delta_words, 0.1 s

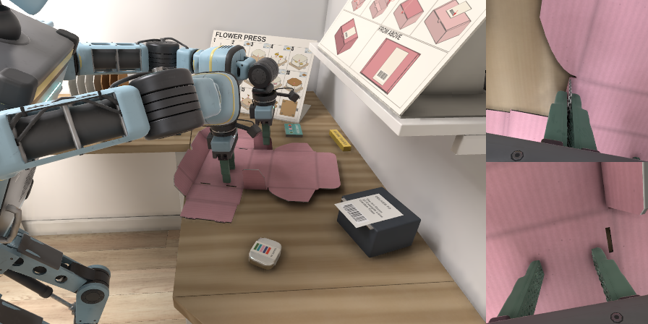R -30 502 762, 9 100 -1, -15 0 -99, 56. L 80 478 905, 9 100 -2, -16 0 -99, 3. Base. Camera 517, 1 53 85, 100 -2 0

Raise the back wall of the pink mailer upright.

R right 1 down 22 near 2 tipnear 1 open 1 L left 24 up 9 away 7 tipright 1 open 1 B500500500
